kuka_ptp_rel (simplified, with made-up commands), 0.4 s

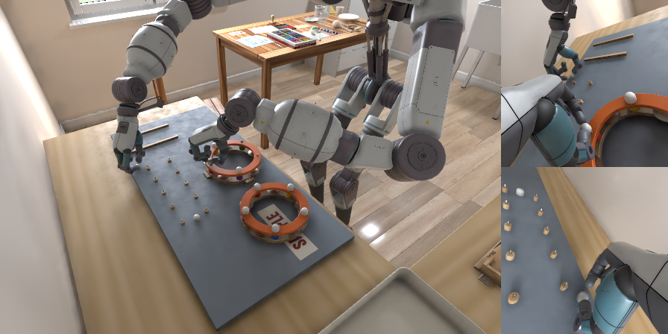R joints 100 36 -108 68 105 -27 -23, 873 -181 785, 2 1 -100, 71 71 2, 13, tips 24 35 133, 26 81 136, 8 55 93. L joints 58 29 -50 105 41 -67 8, 683 -5 829, 2 -1 -100, -71 71 -2, 3, tips 24 -40 134, 27 -72 136, 9 -56 78. Torso joints 488. Base. Camera 989 676 1428, -43 -63 -64, -82 57 -1

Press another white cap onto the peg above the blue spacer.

R: PTP_REL {A1 -1.42, A2 -0.48, A3 0.91, A4 -1.35, A5 0.33, A6 0.11, A7 -1.36}
R: GRIP(12.9)
L: PTP_REL {A1 -0.58, A2 -0.16, A3 -0.25, A4 -0.94, A5 -0.38, A6 1.09, A7 -0.50}
L: GRIP(0.0)
L: SET_thumb({thumb_x 0.1, thumb_y 0.4, thumb_z 0.1})
L: SET_index({index_x 0.1, index_y 0.2, index_z -0.4})
